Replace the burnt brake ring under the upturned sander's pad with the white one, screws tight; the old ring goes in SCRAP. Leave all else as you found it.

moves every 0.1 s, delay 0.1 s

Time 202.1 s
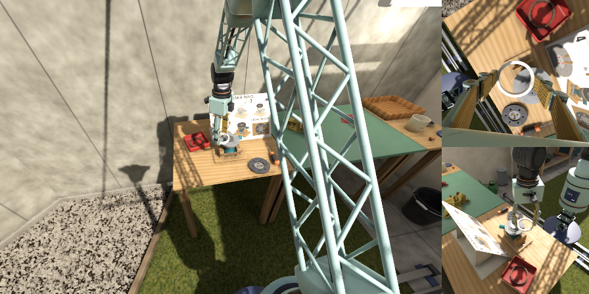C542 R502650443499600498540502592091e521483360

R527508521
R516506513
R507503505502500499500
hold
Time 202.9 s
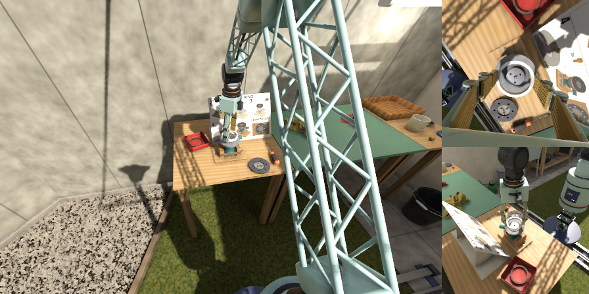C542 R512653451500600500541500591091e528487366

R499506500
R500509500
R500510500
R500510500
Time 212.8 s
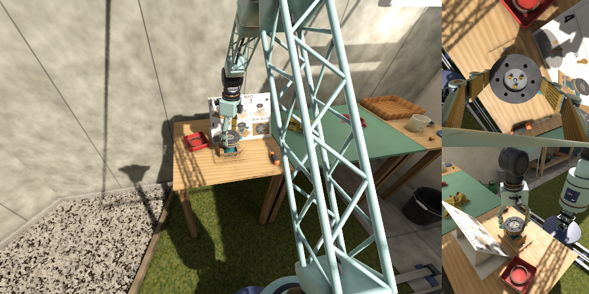C542 R512657451500600500541500591122e527490369

hold
R500504500500500500520
hold
hold
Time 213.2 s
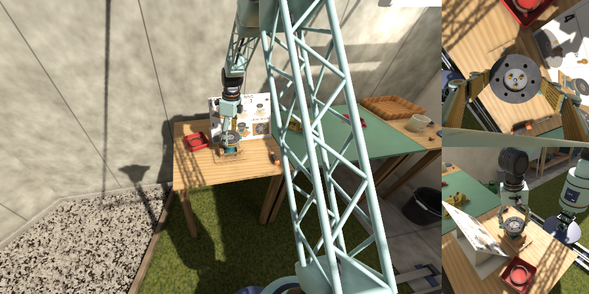C542 R512658451500600500541500591123e527490369

hold
hold
hold
R500496500
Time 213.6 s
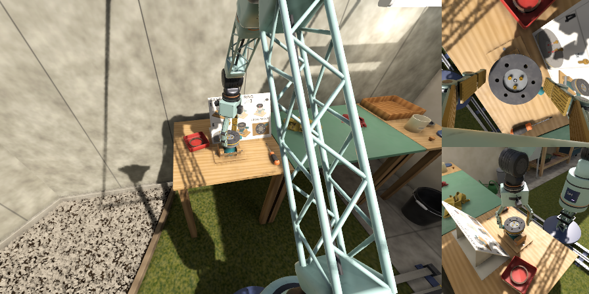C542 R512658451500600500541500591142e527490369

R500490500
R501482500499501500500
R502474499497503501500
R506473498493509504500
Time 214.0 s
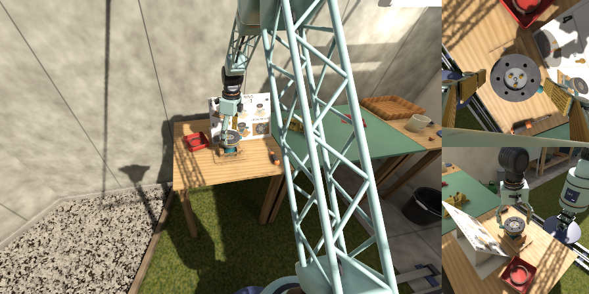C542 R512654451500600500542500591142e528488367

R512478496488516507500
R517487496484521509500
R518492496481523511500
R519494495480525511460
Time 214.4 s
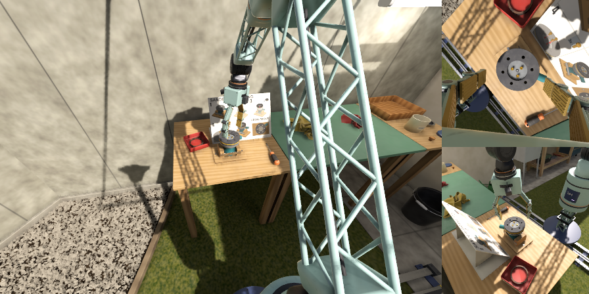C542 R516645449491599487559516579142e535488368

R520496495479525512460
R519496495480526512460
R519497495480526512460
R519498494480526512460
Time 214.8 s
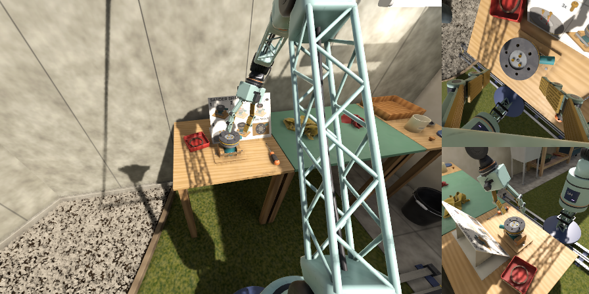C542 R524642447468590469578543546118e550498377

R520499495480526512460
R520500495481526513465
R519501495481525513500
R520502495482526513500
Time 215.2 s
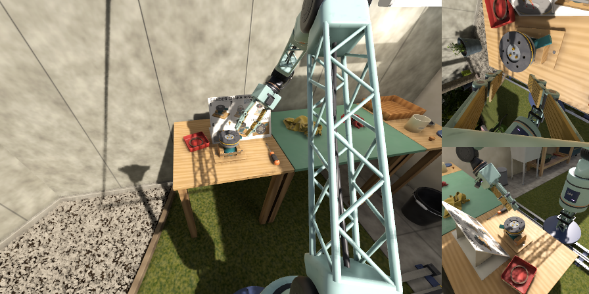C542 R532641445443573464579562501060e567507383

R519503495482526512500
R520504495482526512500
R520506496483527513500
R521507496483527513500
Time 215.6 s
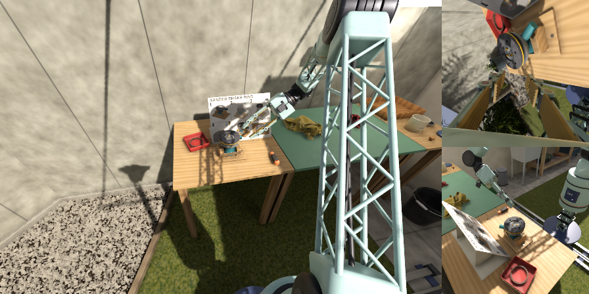C542 R540642443420554473560568458054e585514385

R521508495484528513500
R521510496484528512500
R521511495484528512500
R521512496485528512500
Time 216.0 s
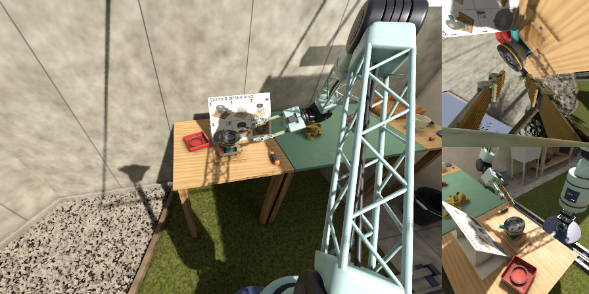C542 R548646441406534498524561425054e602519382

R521514495486528511500
R522515495487528511500
R522517495487528510500
R522518496487528510500
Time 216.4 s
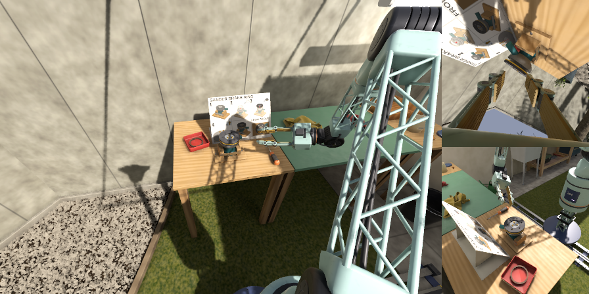C542 R557651440408521532480544413054e616523378

R521518496488528510500
R521520496489529509500
R521521495490529508500
R522523495490530508500
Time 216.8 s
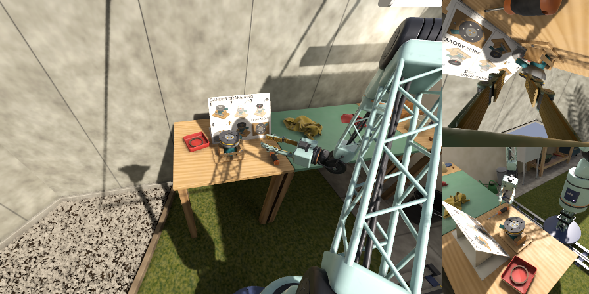C542 R566659438425516565439523424054e625528376

R523525496490531507500
R522525496491531506500
R521524496492530505500
R518522496494526503500
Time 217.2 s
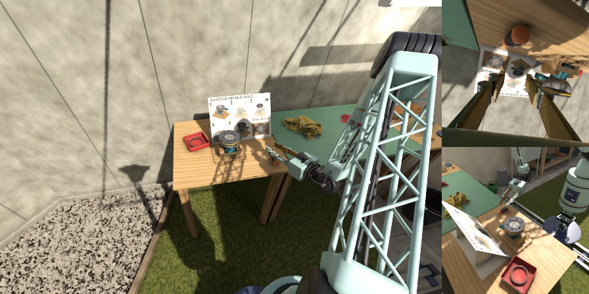C542 R576669436458520588411506456054e624536381

R512515498496519501500
R507508500498512500500
R502503501
hold
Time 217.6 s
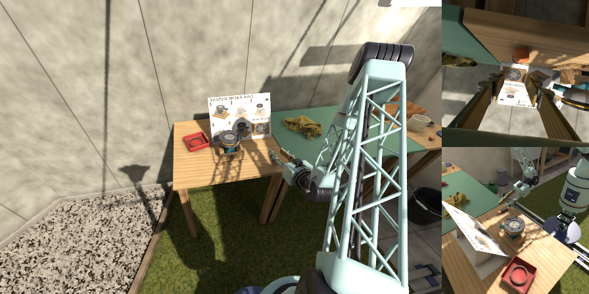C542 R583676434482526595402500481054e615543389

hold
hold
hold
R499499501
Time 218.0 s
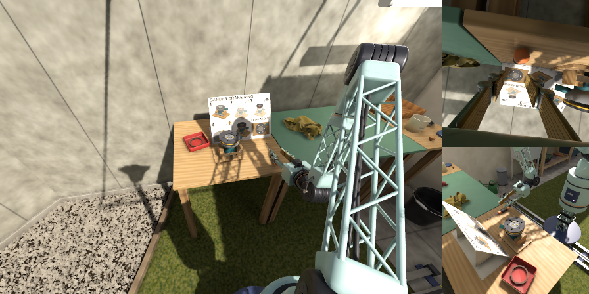C542 R583676434483526595402500483054e614543390

hold
hold
hold
R500504500
